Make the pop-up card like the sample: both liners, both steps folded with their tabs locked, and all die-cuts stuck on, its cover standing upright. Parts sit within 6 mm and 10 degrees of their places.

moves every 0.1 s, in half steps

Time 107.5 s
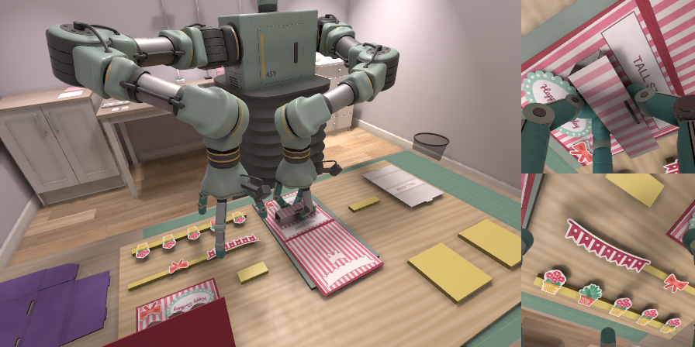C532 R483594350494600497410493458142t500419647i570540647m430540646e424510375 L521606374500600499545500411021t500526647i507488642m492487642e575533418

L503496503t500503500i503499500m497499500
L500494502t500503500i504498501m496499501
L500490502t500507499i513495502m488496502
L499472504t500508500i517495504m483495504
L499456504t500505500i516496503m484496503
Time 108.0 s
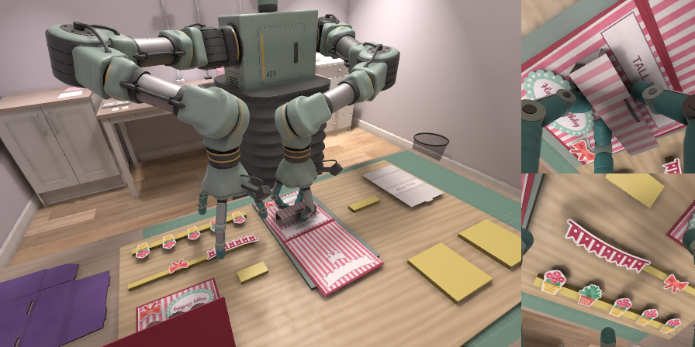C532 R483594350494600497410493458142t500419647i570540647m430540646e424510375 L521605374500600500545500411040t500535646i519484644m482484644e575532418

L487450507i511498502m489498502
L474460512i506499501m493499501
L460478515i504500501m496500501
L460496515
L474510510
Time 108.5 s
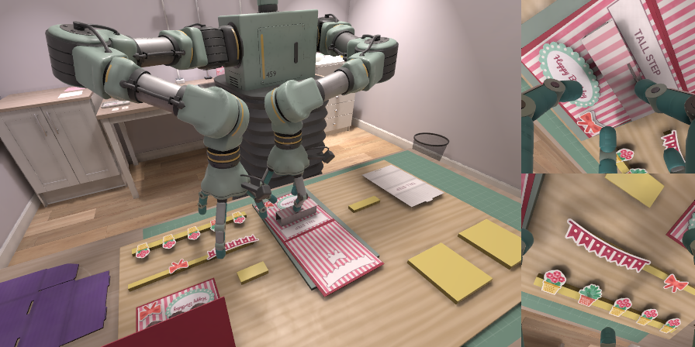C532 R483594350494600497410493458142t500419647i570540647m430540646e424510375 L516598376500600500545500411055t500536647i530482646m470482646e572527417

L487516507
L499512504
hold
L501506504
hold
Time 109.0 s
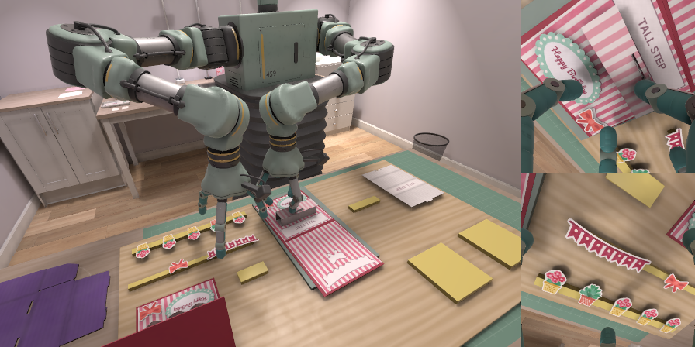C532 R483594350494600497410493458142t500419647i570540647m430540646e424510375 L514600376500600499546499411055t500536646i531482646m469482646e570529417

hold
L501492504t500500501
L501478504
L501466504
L501460504
L501472506
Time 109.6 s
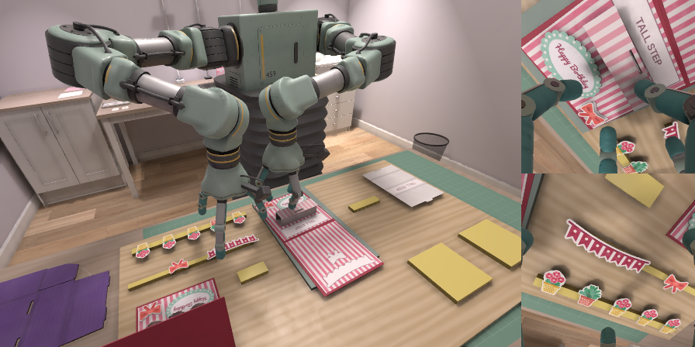C532 R483594350494600497410493458142t500419647i570540647m430540646e424510375 L514596376500600500545500411055t500536647i531482646m469482646e571526417

L501484504
hold
hold
hold
L526498506502502502500t500495499i497502500m503502500
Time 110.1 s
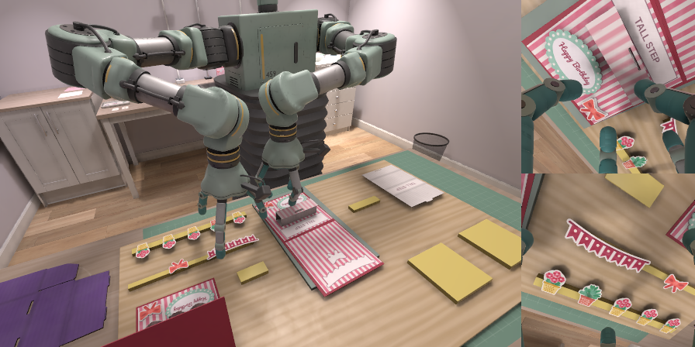C532 R483594350494600497410493458142t500419647i570540647m430540646e424510375 L514594376500600500545500411055t500536647i531482646m469482646e571525417

R505496505 L554496510505502503500t500494499i496502500m504502500
R524496513 L593496514507500505500t500494500i496502500
R550496523498500500500 L621496517510500506500t500496500i496502500m504502500
R585496538496500499500 L642496519512500506500t500499500m502501500
R612496550496500499500 L650496521514502507500t500492498i490506497m510506497
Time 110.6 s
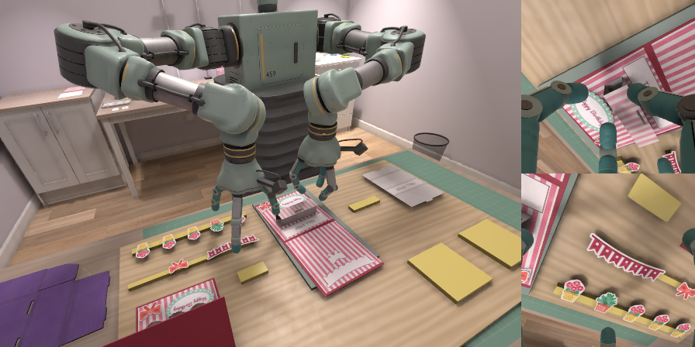C532 R493594354494600495410492458142t500419647i570540647m430540646e430510372 L537594379496600507545507411042t500529646i525485646m475485646e589524421

R630496558494500499500 L652496521514502507500t500498499i498502499m502501499
R639494561494500499500 L652498521514502507500t500493498i492505497m508505497
R639496562493500497500 L652498521514502507500t500503501i504498502m497498502
R642494564493500497500 L650496521513502505500
R642496564493500497500 L650496521513502505500i505497502
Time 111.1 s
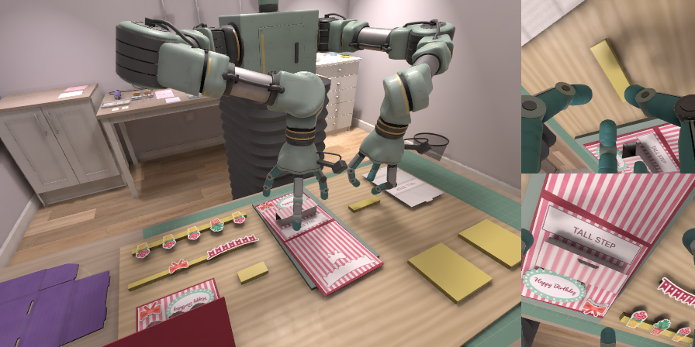C532 R523593366494599490410491458142t500419647i570540647m430540646e457511365 L570594383491598517542519412037t500527646i523487646m477487646e610522431

R642494564493500497500 L650496521513502505500
R641496562493500497500 L653498522514500507500
R641496562493500497500 L653496522514502507500
R641496562493498497500 L647496522513502505500
R639496562493498497500 L635498518512502506500
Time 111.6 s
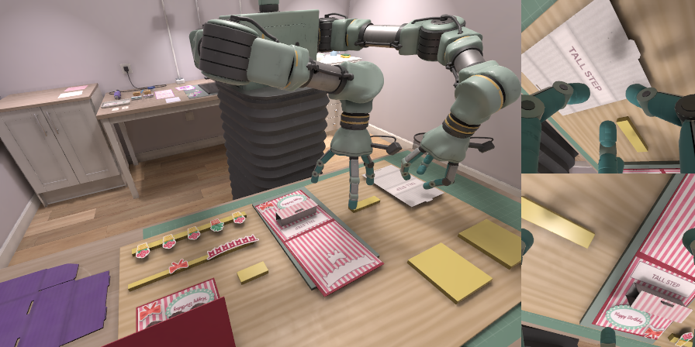C532 R555593379495599486410490459142t500419647i570540647m430540646e490512368 L604594387486595528540531414039t500527646i524486647m476486647e620520438

R635498561 L598510515509502504500
R624504556495500497500 L562522510
R585522540 L524522507
R544538521
R510534506
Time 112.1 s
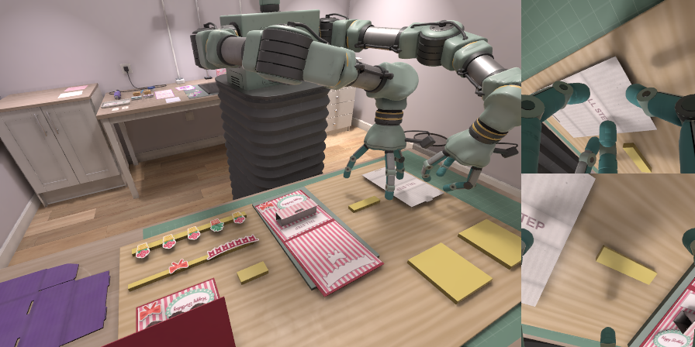C532 R576597388496598483410489459142t500419647i570540647m430540646e514516378 L616597388485594531539534415039t500527646i524486647m476486647e620522438

R498518500
hold
hold
hold
hold
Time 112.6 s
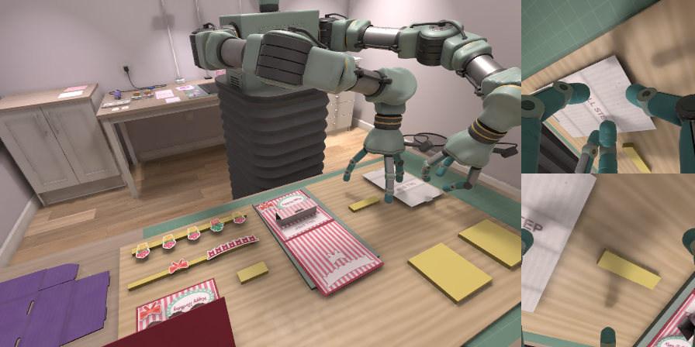C532 R576599388497598483410490459142t500419647i570540647m430540646e514518379 L615597388485594531539534415039t500527646i524486647m476486647e620522438

hold
hold
R496496499 L495496503
hold
hold
R496498501
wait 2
R497514503 L495512503
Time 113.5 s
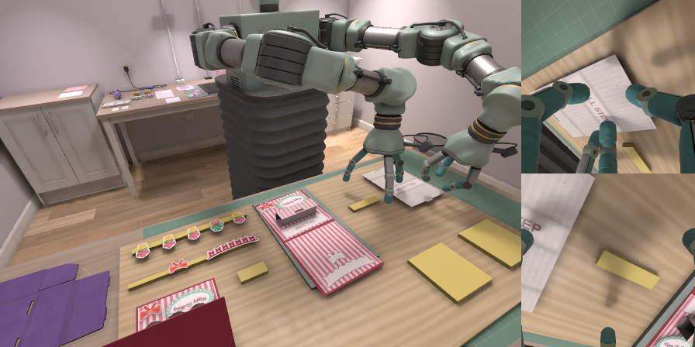C532 R576599388497599483410490459142t500419647i570540647m430540646e514518378 L615597388485594531539534415039t500527646i524486647m476486647e620522438

R497530503 L495528503502500500500
R497536503 L495540503
R498526500498502498500 L495540503
R498514500 L495532503
L495522505
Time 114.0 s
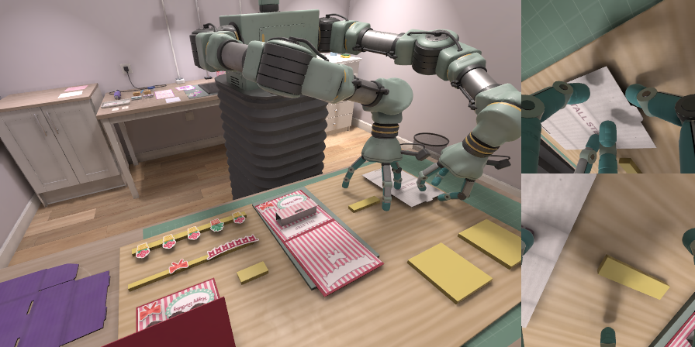C532 R576605388498598482409491459142t500419647i570540647m430540646e514522379 L614605388485594532539535415039t500527646i524486647m476486647e618528437

L494512508
R498502500500500502500 L494504510
L494500512
L494496512
hold
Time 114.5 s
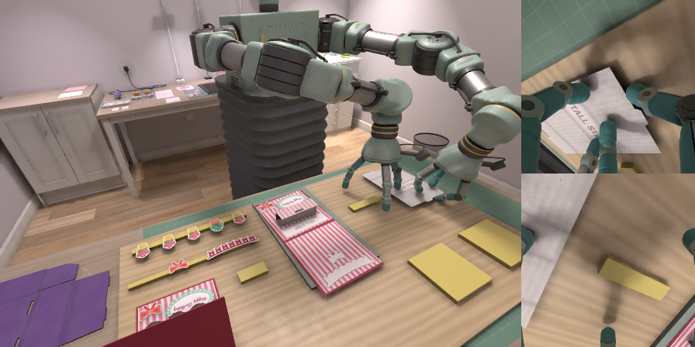C532 R576605388498599483409491459142t500419647i570540647m430540646e514522378 L614607389486594531539535415040t500528646i524486647m476486647e619528438

L495496507
L497492505
L497486505t500499500
L497480507
L496476509
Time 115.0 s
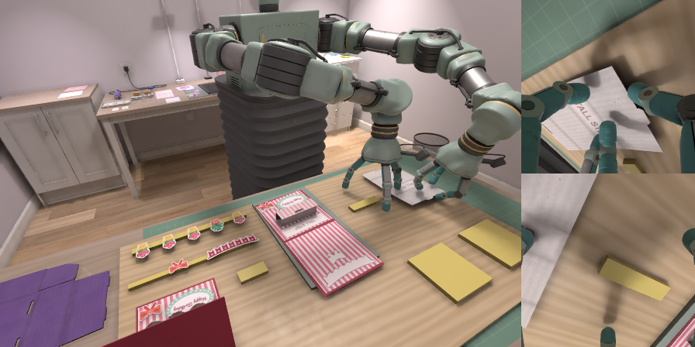C532 R576605388498599483409491459142t500419647i570540647m430540646e514522378 L614605390486594531539535415041t500530647i524486647m476486647e620527439

L493470514t500498500
Rt500500499 L490466519
L487464525t500497499
R497500503 L484464530
L481468535t500498499
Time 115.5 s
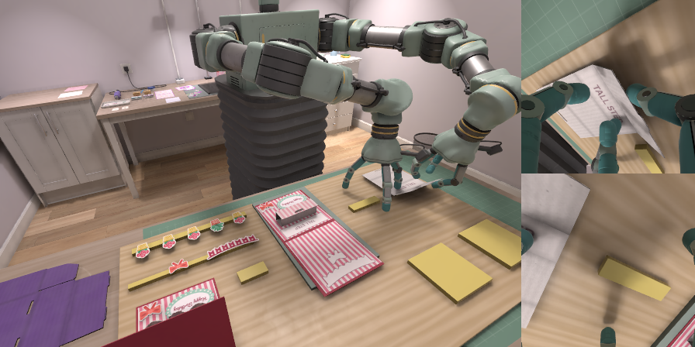C532 R576605388498599483409491459142t500419646i570540647m430540646e514523378 L611598394486594531539535415039t500528646i524486647m476486647e625522443

Rt500500501 L480472537
L478478540
L479482542t500499500
L478486540
Rt500501500 L480490537
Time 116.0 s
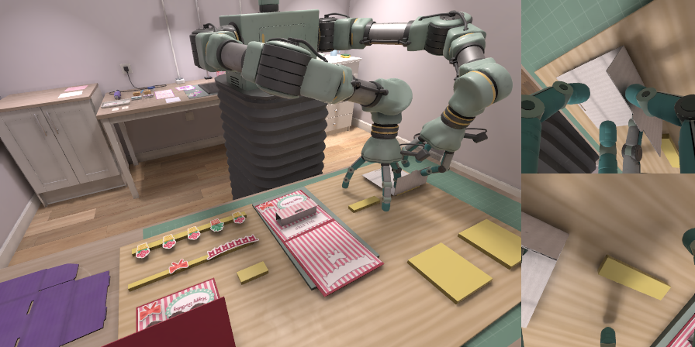C532 R576605388498599483409491459142t500419647i570540647m430540646e514522378 L608594403486594531539534415039t500527646i524486647m476486647e631518450

L485494526
hold
L497498505
Lt500500501
Lt500500501
Lt500500499
Lt500500499
hold
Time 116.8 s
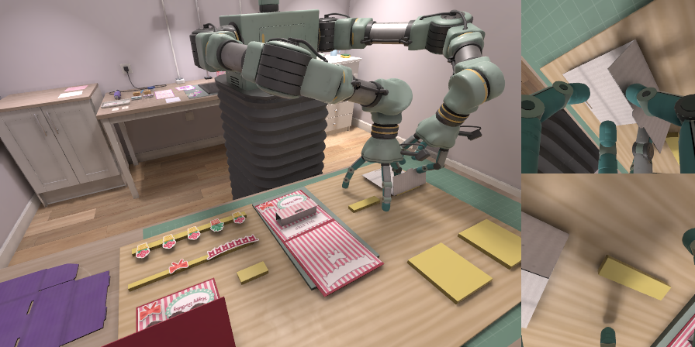C532 R576605388498599483409491459142t500420646i570540647m430540646e514522378 L607594405485594531539535415040t500528646i524486647m476486647e633518452

hold
Rt500500501 L498498500
hold
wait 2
L500486498488500494500
R496500501 L500478500477500489500
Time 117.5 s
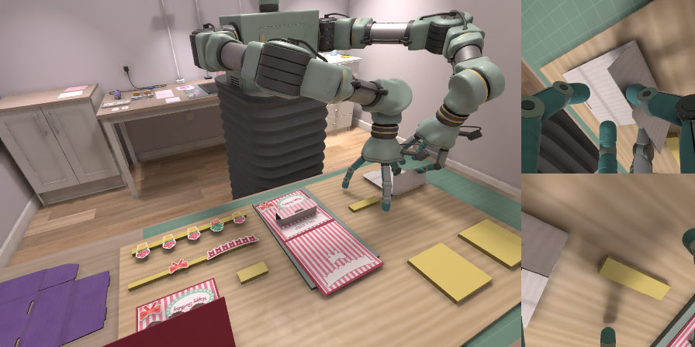C532 R576605388498599483409491459142t500420647i570540647m430540646e514522378 L607594405486594530539534414040t500528646i524486647m476486647e633518452

R491492504501500504500 L491480514463500482500
R484484510503500503500 L480494537456500477500
R476482520512500506500t500501500 L465516563451500476500
R472490529520500506500 L455532580450500477500
R472502529522500505500 L447542590450500479500
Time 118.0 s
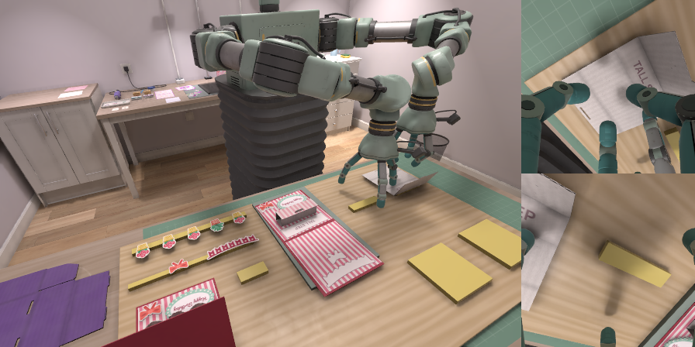C532 R573603391496599489409491459142t500420647i570540647m430540646e512521377 L603595413502600498542498409039t500528646i524486647m476486647e643518468

R478510521517500504500 L448546586454500480500
R488508511 L457548565466500485500
R495504505 L472550539477500491500
L488544517
L495534507
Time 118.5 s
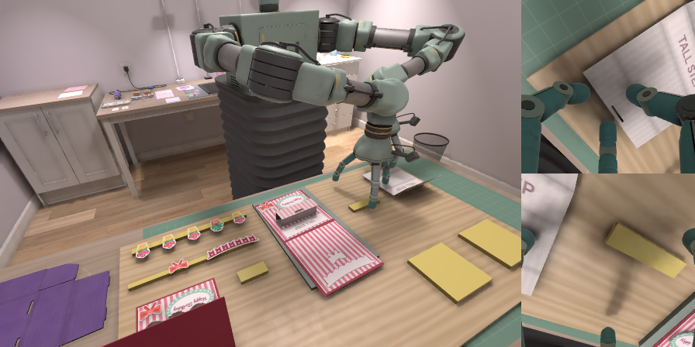C532 R571605394494600497409493458142t500420647i570540647m430540646e510524376 L596605425512596474540471413039t500528646i524486647m476486647e646528476

L500518498
L501506494
L502500491
L502500489
hold
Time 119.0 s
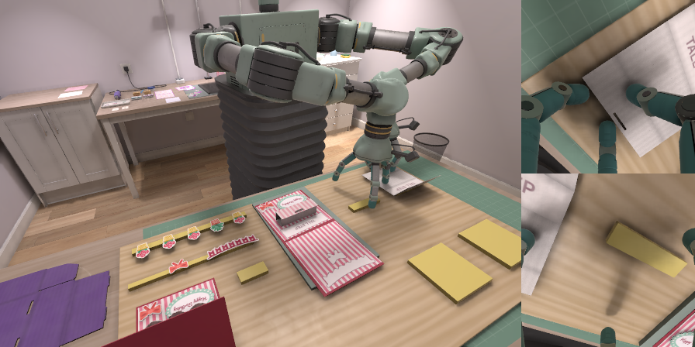C532 R571604394494600496409493458142t500420647i570540647m430540646e510524376 L597608424512596474540471413040t500528646i524485646m476485647e645530476

L501498494m499501500
L501494496i500502500
L500488498
L499480496m499501500
L501476494
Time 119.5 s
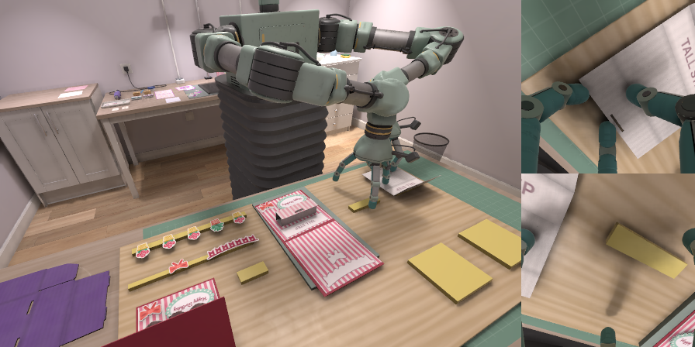C532 R571605394494600497409493458142t500420647i570540647m430540646e510524376 L597607423512596474540472413040t500528646i524485646m476485647e645529475

L504476489i500502500m499502500
Rt500499499 L505476485i500503500
L508478480
L507480478m500502500
L509482477
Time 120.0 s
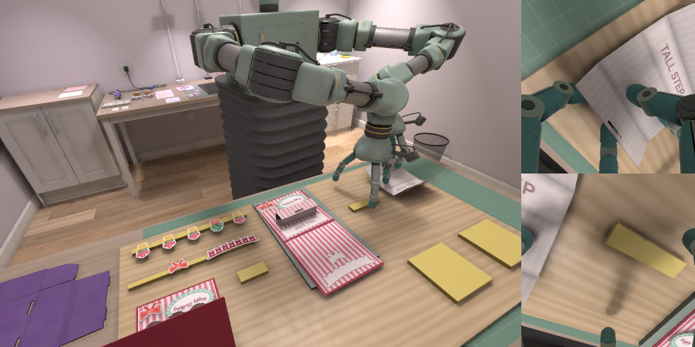C532 R571604394494600497409493458142t500419646i570540647m430540646e510524376 L598603420512596474540471413040t500528646i524487647m475486647e646526475

L509484477m501501500
L509488477
L509490477m501501500
L509494475
Rt500500501 L509496477m501501500
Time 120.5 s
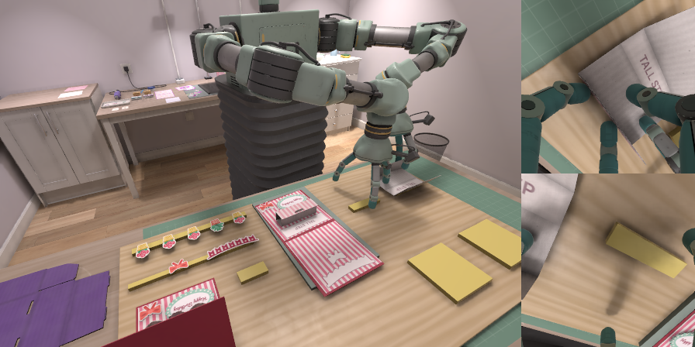C532 R571604394494600497409493458142t500419646i570540647m430540646e510524376 L601600415512596474540471413040t500528646i524486647m475486647e645525474

L507498484
L502498491i500501500
hold
hold
Lm501500499
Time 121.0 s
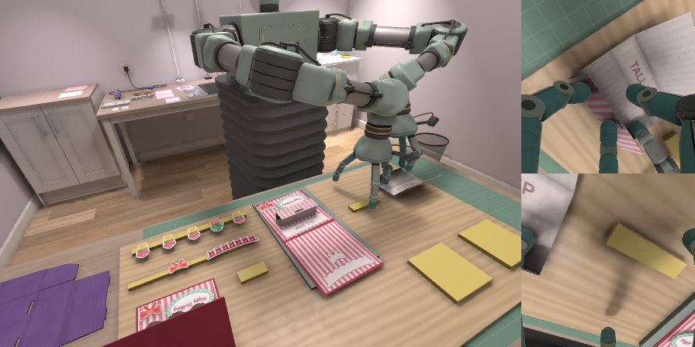C532 R571605394494600497409493458142t500419647i570540647m430540646e510524376 L602600413512596474540471413039t500528646i524487647m476487647e645525473

R498496498 L497498503t500504500i503498500m497498499
R504492489 L492500512t500513500i512493500m489493500
R511488477 L486502522t500520500i522487499m482489500
R521488465 L485504522t500524500i530483497m478487500
R525494457 L485506514t500526500i525485499m476486500
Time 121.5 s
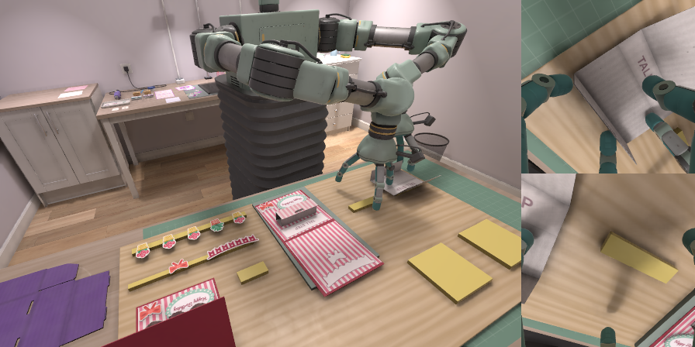C532 R573603390494600497409493458142t500419647i570540647m430540646e511523377 L600601415512596474540471413080t500548647i544475646m460477647e645525474

R520506463 L487504505t500523500i518489500m479488500
R511514475 L487500497i508495501
R504514489 L488496494
L490496492
Rt500500499
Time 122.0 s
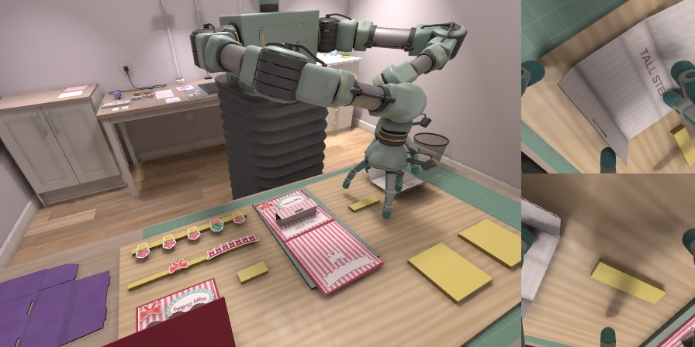C532 R576605385494600497410493458142t500419647i570540647m430540646e513524378 L598602415512596474540471413125t500571647i561465647m440465647e644526472

hold
Rt500501500 L498508502495500497500
Rt500501500 L495516507488500494500
L495524505486500493500
L498522500488500494500
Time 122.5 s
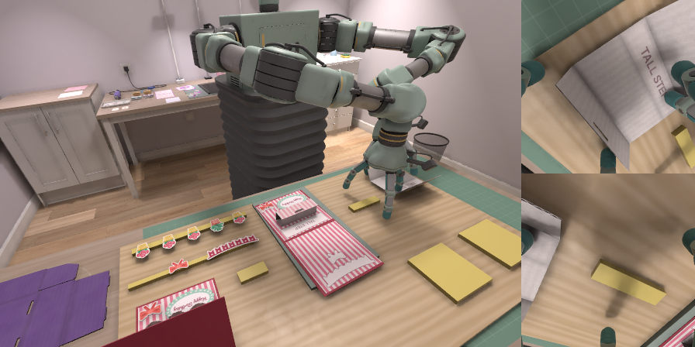C532 R576605385494600497410494458142t500419646i570540647m430540646e513525378 L598604415514594469539466415125t500571647i561465647m440465647e644529472

L502512491490500494500
Rt500501501 L505502485491500496500e498502498
L506498482491500496500
L510494481491498496500
L505488487
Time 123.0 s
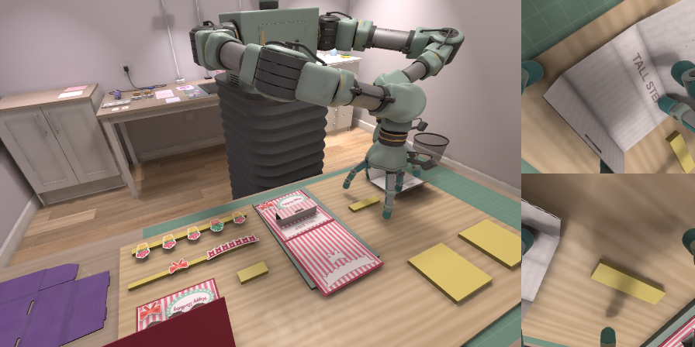C532 R576605385494600497409493458142t500420647i570540647m430540646e513524378 L599605412517591463539459417126t500571647i562463646m439465646e644529472

L504480489
R496500501 L504470489
L503468487
L504468481
L502472475500500500500
